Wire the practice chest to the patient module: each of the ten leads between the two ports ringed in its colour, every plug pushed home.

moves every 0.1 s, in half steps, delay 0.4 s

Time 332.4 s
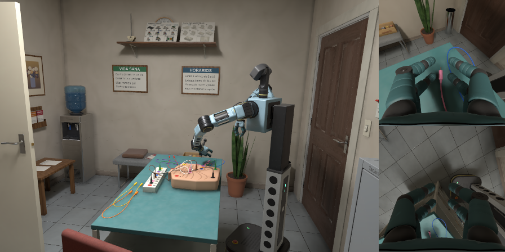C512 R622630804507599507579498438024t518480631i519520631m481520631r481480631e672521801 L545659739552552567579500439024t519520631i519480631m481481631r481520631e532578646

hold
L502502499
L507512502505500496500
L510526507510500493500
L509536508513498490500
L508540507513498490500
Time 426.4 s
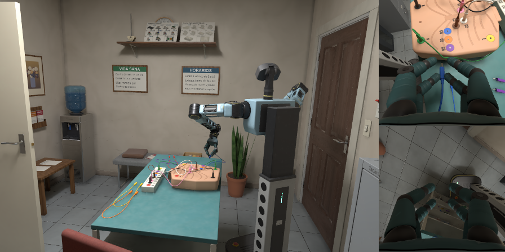C512 R682630768510600502536498407024t518480631i519520631m481520631r481480631e723521740 L543640684481580443407504536017t519517631i519483631m481490630r481512631e513559662

L439502415559502479500
L469510398556502481500
L490512400548502484500e679504379
L501512412539502489500e641462422
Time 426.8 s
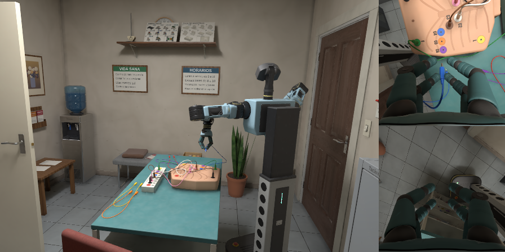C512 R681630768510600502536498407024t518480631i519520631m481520631r481480631e723522740 L534628678494595471408506538017t519517631i519483631m481490630r481512631e518558618

L505514424533502490500e586386461
L498532434531502492500e539362486
L490556443533500490500e508406501
L489574458528500491500e486468508
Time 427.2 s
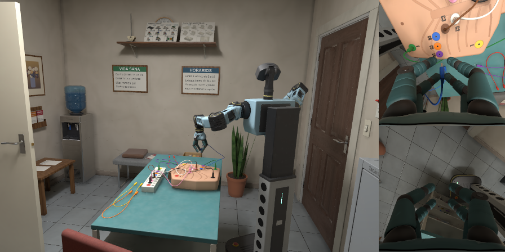C512 R681630768510599502536498407024t518480631i519520631m481520631r481480631e723522740 L525628662509599510409505541017t519517631i519483631m481490630r481512631e548564587

L494582475522500493500e467500512
L499568488e458502517
L499550496e462502516
L502530499e474500512
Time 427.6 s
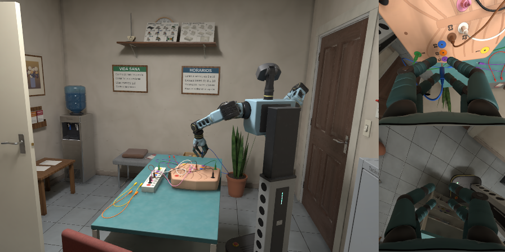C512 R682630768510600502536498407024t518480631i519520631m481520631r481480631e723521740 L525634651516594530410502543017t519517631i519483631m481490630r481512631e559546582

Le486496505
L503502498500500500500
hold
hold
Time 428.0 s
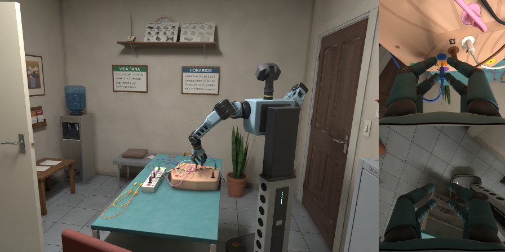C512 R681630768510599502536498407024t518480631i519520631m481520631r481480631e723522740 L524646648519590539410501543017t519517631i519483631m481490630r481512631e553546584

hold
L501502502501500502500
L503508500504500505500e497498502
L503512500e494494502
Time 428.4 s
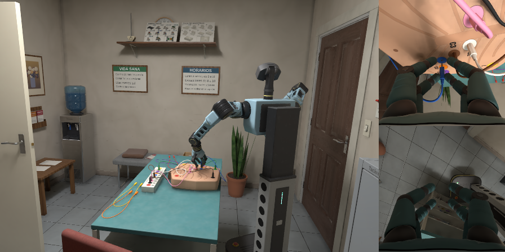C512 R681630768510599502536498407024t518480631i519520631m481520631r481480631e723521741 L524648647519590539410500543017t519517631i519483631m481490630r481512631e551546585

L503512498502500503500e491492504
L503510498e489492506
L502508499e488490507
L502508499e484492509
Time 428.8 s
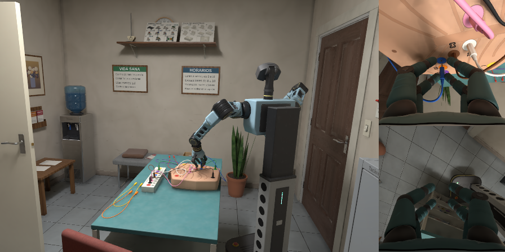C512 R681630768510599502536498407024t518480631i519520631m481520631r481480631e723521741 L524649648518590540410499543017t519517631i519483631m481490630r481512631e551546585

L500506500e484492509
L502506499e488492507
Le490498507
hold
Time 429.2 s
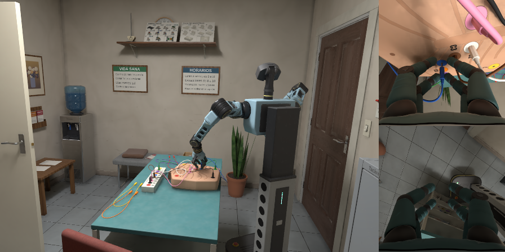C512 R681630768510599502536498407024t518480631i519520631m481520631r481480631e723521741 L525651648517590541410497543017t519517631i519483631m481490630r481512631e549545586

hold
hold
hold
hold
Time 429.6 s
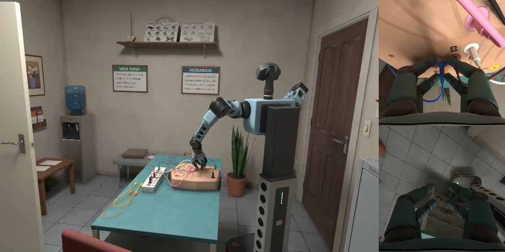C512 R681630768510599502536498407024t518480631i519520631m481520631r481480631e723521741 L525652648517590541410498543017t519517631i519483631m481490630r481512631e546544588

L500504497
L500506497
L500508497
L500510497498500501500
L499510498
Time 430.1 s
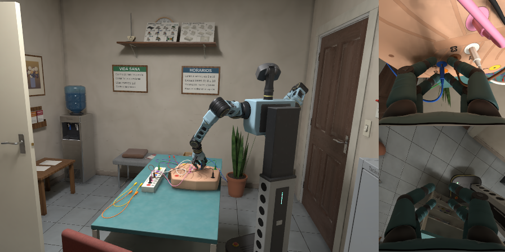C512 R681630768510599502536498407024t518480631i519520631m481520631r481480631e723522740 L525652648517590541410498543017t519517631i519483631m481490630r481512631e546544588

L499510498
hold
hold
hold
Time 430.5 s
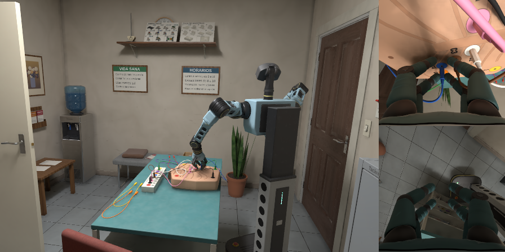C512 R682630768510599502536498407024t518480631i519520631m481520631r481480631e723522740 L525653647517590541410497543017t519517631i519483631m481490630r481512631e546544588

L500504500t500503500i500496500m500489501r500509499
L499500498m500487501r500511499
L499498498i500495501m500486502r500512500
L502494499498500501500i500495501m500493501r500507500
L503488500492500506500i500496501m500500501r500500501
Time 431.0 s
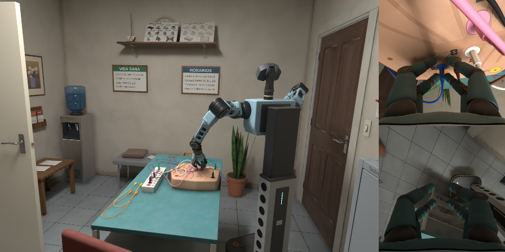C512 R682630768510600502536498407024t518480631i519520631m481520631r481480631e723522740 L524654647517590540410497543017t519517631i519484631m481490630r481512631e545545588

L504482502484500509500i500499500m500503500
L504478505478500511500i500501500
L502478506477500510500i500502500r500498500
L502486506485500506500
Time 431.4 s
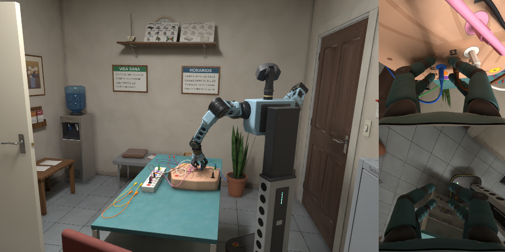C512 R681630768510599502536498407024t518480631i519520631m481520631r481480631e723522740 L524653647517590540410498543023t519519631i519481631m481478631r481521631e545544588

hold
hold
hold
hold
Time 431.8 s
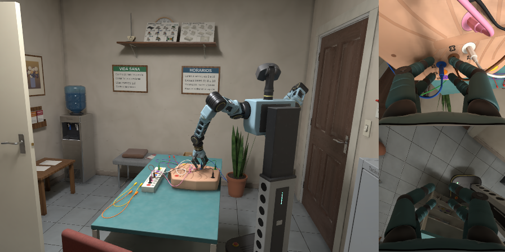C512 R681630768510599502536498407024t518480631i519520631m481520631r481480631e723522740 L524650647512594531410497543025t519520631i519479631m481480631r481521631e540535594

Lt500497500i500503500m500507500r500493500
Lm500515497r500485497
Lm500515497r500485497
Lm500512497r500488497
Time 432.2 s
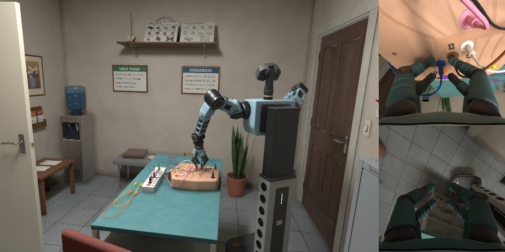C512 R681630768510599502536498407024t518480631i519520631m481520631r481480631e723522740 L524649648510596526410497543023t519520631i519480631m481480631r481520631e539533596

Lm500510496r500492497
Lm500515494r500487495
Lm500517492r500484493
Lm500518490r500483492
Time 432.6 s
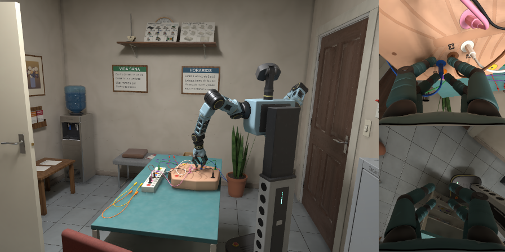C512 R681630768510599502536498407024t518480631i519520631m481520631r481480631e723522740 L524649648510596526410497543018t519517631i519483631m481490630r481510630e539533596

Lm500519490r500482490
Lr500481490
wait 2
L503500498
hold
L503506498
L502512499
L500516497498500501500
L498522497
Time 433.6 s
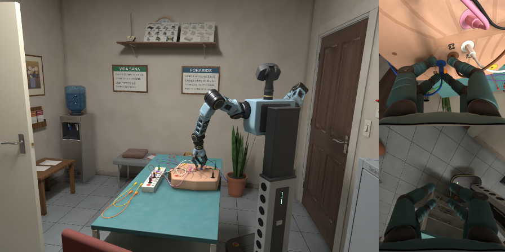C512 R681630768510599502536498407024t518480631i519520631m481520631r481480631e723522740 L524649648510596526410497543017t519517631i519483631m481491630r481508630e539533596

L498524497
L498524497
Lm500510496r500491496
Lm500514494r500485494
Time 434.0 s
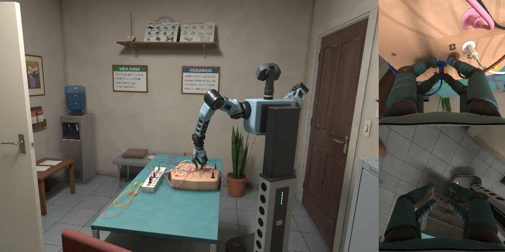C512 R682630768510600502536498407024t518480631i519520631m481520631r481480631e723522740 L525651648510596527410497543017t519517631i519483631m481491630r481508630e538534596

Lm500515494
hold
hold
Lm500514495e482502516
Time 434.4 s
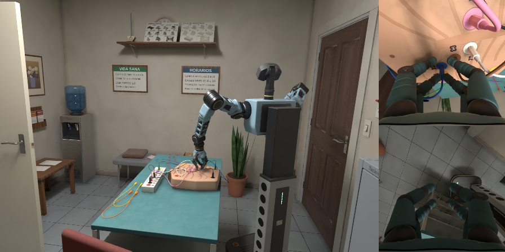C512 R682631768510600502536498407024t518480631i519520631m481520631r481480631e723522740 L525652648509596527410497543017t519517631i519483631m481492629r481510630e537535597

Le468490534
Le457480552
Le453476560
Le455480561
Le459486558
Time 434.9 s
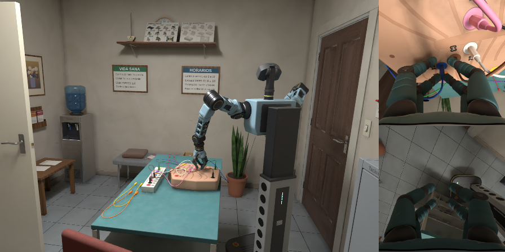C512 R682631768510600502536498407024t518480631i519520631m481520631r481480631e723522740 L525652648509596527410496543017t519517631i519483631m481493629r481510630e537535597

Le464490552
Le467494550
Le471496544
Lt500501500i500499500m500497501r500501500e473498540
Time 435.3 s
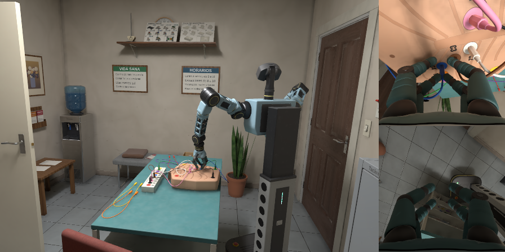C512 R682630768510600502536498407024t518480631i519520631m481520631r481480631e723522740 L525652648509596527410497543017t519517631i519483631m481493629r481510630e532530604

L498510497498500501500t500503500i500497500m500485502r500512501
L500504497m500483502r500514502
L502498499m500482502r500515502
Lm500494501r500506501
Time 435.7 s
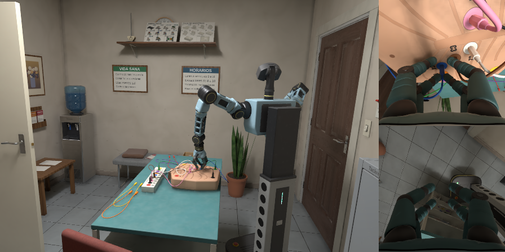C512 R682630768510600502536498407024t518480631i519520631m481520631r481480631e723522741 L525652648510596527410497543017t519517631i519483631m481493629r481510630e529527610

L502482493m500501500r500499500
L500470487501500502500m500504500e523474488
L496446481501496502500m500504500
L493428478502488499500r500498500
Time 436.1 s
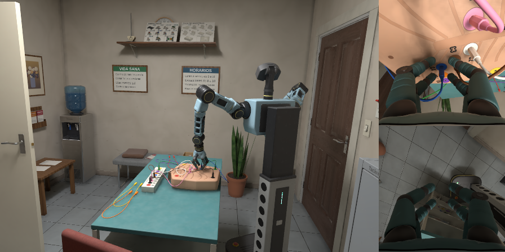C512 R681630768510599502536498407024t518480631i519520631m481520631r481480631e723521740 L525653648509596527410497543022t519519631i519481631m481478631r481521631e527527612

L489422498502470496500
L486430531502448493500
L483448560504430492500
L480468577506422491500
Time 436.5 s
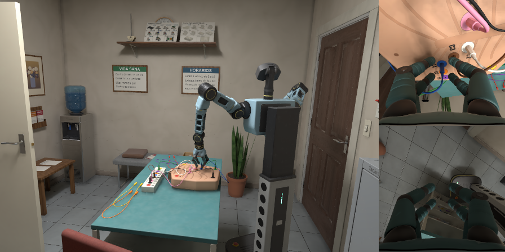C512 R681630768510599502536498407024t518480631i519520631m481520631r481480631e723521740 L524647647508596527410496543023t519520631i519480631m481479631r481521631e531522611

L481482584507420490500
L481490584510420487500
L482492583513420488500
L484494582516420488500
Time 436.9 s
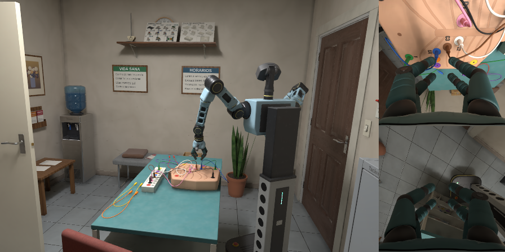C512 R682630768510599502536498407024t518480631i519520631m481520631r481480631e723521740 L522635650503596529401498517023t519520631i519480631m481480631r481520631e539512612

L487494582516420488500
L488496584518422487500
L490498587519422486500
L493500590524422485500
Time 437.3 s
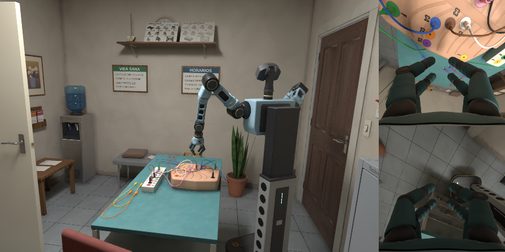C512 R681630769510599502536498407024t518480631i519520631m481520631r481480631e723521740 L518632665495594533405506468023t519520631i519480631m481480631r481520631e534509622

L495502594525424484500
L497504597527424482500e455560513
L503506598527428482500
L507510597526434485500
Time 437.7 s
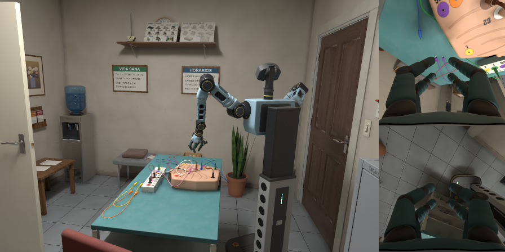C512 R681630768510599502536498407024t518480631i519520631m481520631r481480631e723521740 L515632681485592537432517429023t519520631i519480631m481480631r481520631e529511630

L513512590525442486500
L515514581523452488500e459644475
L515512566519462488500e474650472
L512510553514470492500e486648471
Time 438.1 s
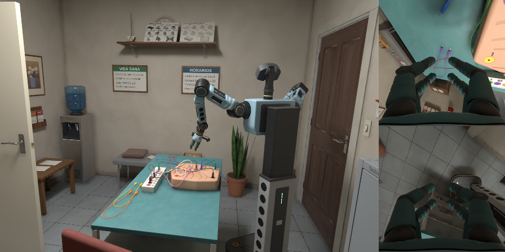C512 R681630768510599502536498407024t518480631i519520631m481520631r481480631e723521740 L514632696477588541467532411023t519520631i519480631m481480631r481520631e522520633

L509506536509480496500e499612478
Le503564488
hold
hold
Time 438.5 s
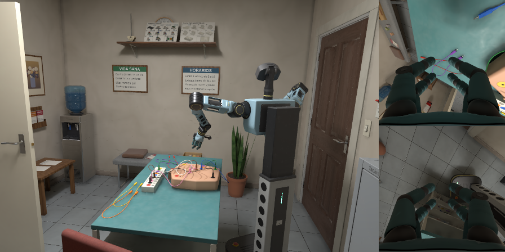C512 R681630768510599502536498407024t518480631i519520631m481520631r481480631e723521740 L516635712470585543502546411023t519520631i519480631m481480631r481520631e514543630

hold
hold
B496502497
B486506490
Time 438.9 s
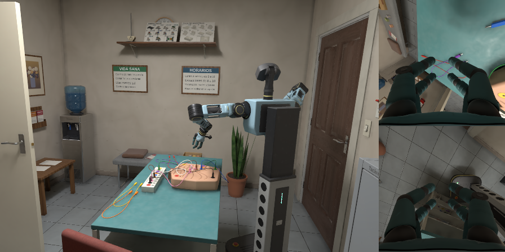C512 R681630768510599502536498407024t518480631i519520631m481520631r481480631e723521740 L518636718468584544513550414023t519520631i519480631m481480631r481520631e514557628

B473511481
B462516473
B453521466
B446524462
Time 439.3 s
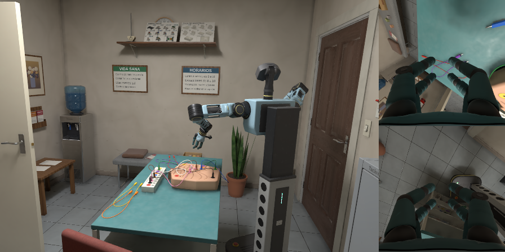C512 R682631768510599502536498407024t518480631i519520631m481520631r481480631e723521740 L518636718467584544513550414023t519520631i519480631m481480631r481520631e514557627

B442526459
B442526458
B445526459
B450523463
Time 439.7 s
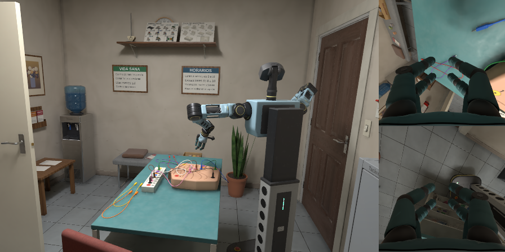C512 R691630744510600501528498404024t518480631i519520631m481520631r481480631e729521717 L524636709471584547505550414023t519520631i519480631m481480631r481520631e511556621

B457519469
B467514477
B479509485
hold
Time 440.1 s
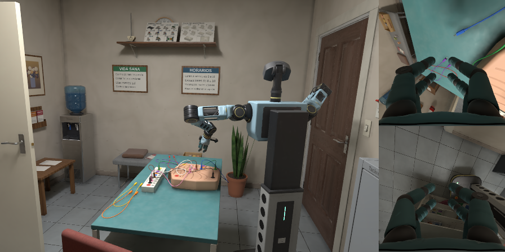C512 R700630711510599500516499401024t518480631i519520631m481520631r481480631e734521679 L529636696477584550495550414023t519520631i519480631m481480631r481520631e507557610

hold
hold
L510500507502492496500 B499500499
L516496505507482490500
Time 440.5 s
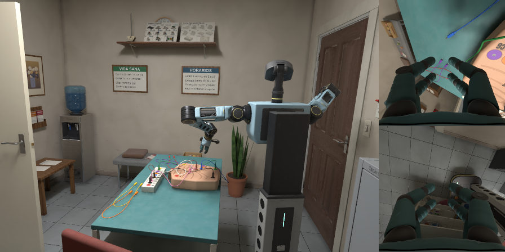C512 R702630692510599500510499400024t518480631i519520631m481520631r481480631e735521656 L531635688481583552489551414023t519520631i519480631m481480631r481520631e503557604

L526496508512468483500
L531500514514458479500
L532510523518448474500
L530518527522440469500
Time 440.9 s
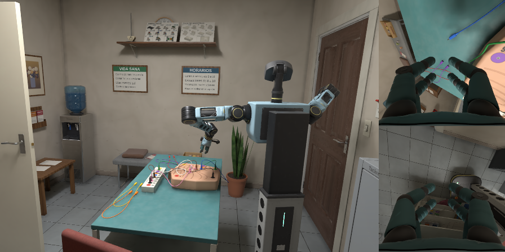C512 R703631695510599499510498400024t518480631i519520631m481520631r481480631e735522656 L532636691480584551492551414023t519520631i519480631m481480631r481520631e503558604

L525524524525436464500
L520526517529434461500
L513528510529434461500
L506530508530434460500
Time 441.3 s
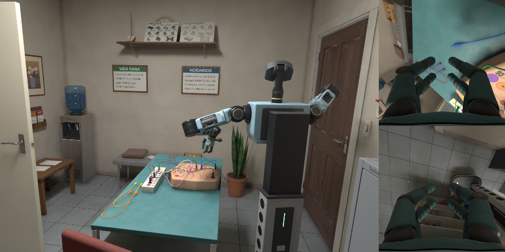C512 R703630693510599499510498400024t518480631i519520631m481520631r481480631e735521655 L537637694478582553522557421023t519520631i519480631m481480631r481520631e507577601

L502532506530434460500
L500532507530434460500e559560476
L498534504532436459500e562554476
L497534502532438459500
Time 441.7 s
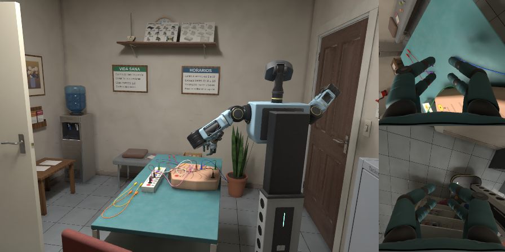C512 R703630694510599499510498400024t518480631i519520631m481520631r481480631e735521655 L540641697475579556559559444023t519520631i519480631m481480631r481520631e516594600

L496538501533438458500
L496538501533440458500
L494538499530444460500
L494540499528450464500e567532483
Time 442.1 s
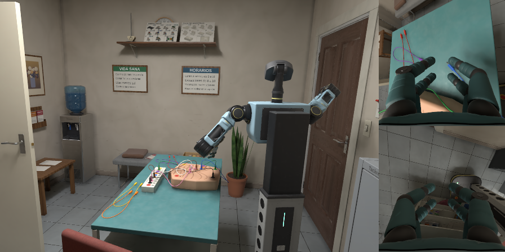C512 R703630694510599499510498400024t518480631i519520631m481520631r481480631e735521655 L540648699470574560589544490023t519520631i519480631m481480631r481520631e526605596

L493538500524460469500
L492538503520468477500
L494536505512480486500
L495532504
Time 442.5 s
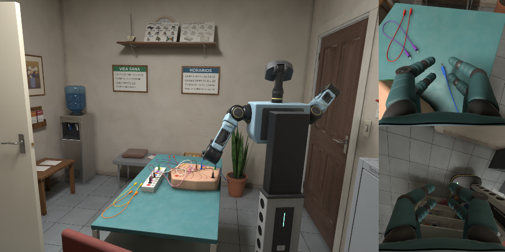C512 R703630693510599499510498400024t518480631i519520631m481520631r481480631e735521655 L539654699467571562594521526023t519520631i519480631m481480631r481520631e540614591

L497520502
hold
hold
L499500498
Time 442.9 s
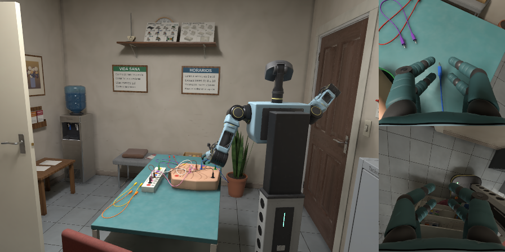C512 R703630694510599499510498400024t518480631i519520631m481520631r481480631e735521655 L538661700465569563588501548023t519520631i519480631m481480631r481520631e549617589

hold
L499502498503500500500
L493514500507496502500
L488528501511492504500
L488538501513488508500
L491538502514488509500
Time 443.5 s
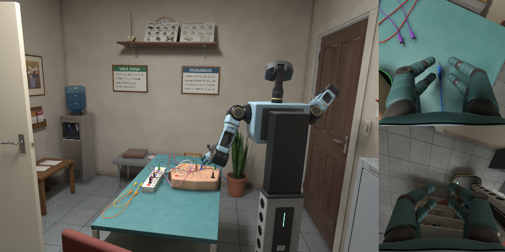C512 R703630694510599499510498400024t518480631i519520631m481520631r481480631e735521655 L537663701464569563588501548023t519520631i519480631m481480631r481520631e550618590

L496532501512492506500e532508506
L497524500508494504500e521504504
Le510502503
L499506498503498500500
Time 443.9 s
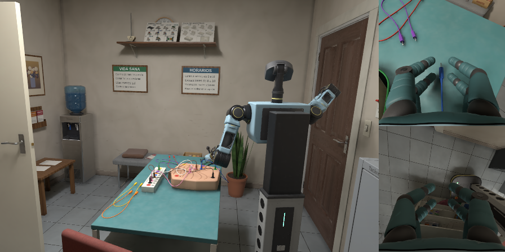C512 R703630694510599499510498400024t518480631i519520631m481520631r481480631e735521655 L536666701461565565586500551023t519520631i519480631m481480631r481520631e554619590

hold
hold
hold
L499504498t500495500i500505500m500505500r500495500
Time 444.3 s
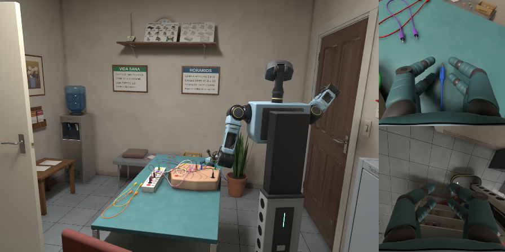C512 R703630693510600499510498400024t518480631i519520631m481520631r481480631e735521655 L535671702455559567583500555023t519520631i519480631m481481631r481520631e559620591

L499502498
Li500505500r500495500
Lt500495500i500505500m500506500r500495500
Lt500495500i500505500m500506500r500495500
Lt500495500i500505500m500506500r500495500
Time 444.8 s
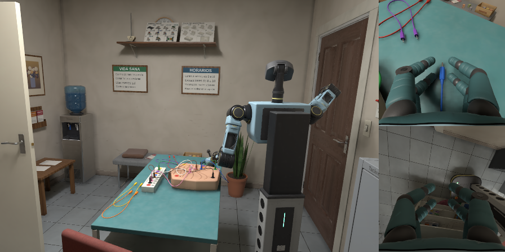C512 R703630693510600499510498400024t518480631i519520631m481520631r481480631e735521655 L535671702455558568583500556022t519519631i519481631m481481631r481519631e559620591

Lt500495500i500505500m500507499r500495500
Lt500495500i500505500m500507499r500495500
Lt500495500i500505500m500507499r500497500
Lt500502500i500497500m500504499r500496498
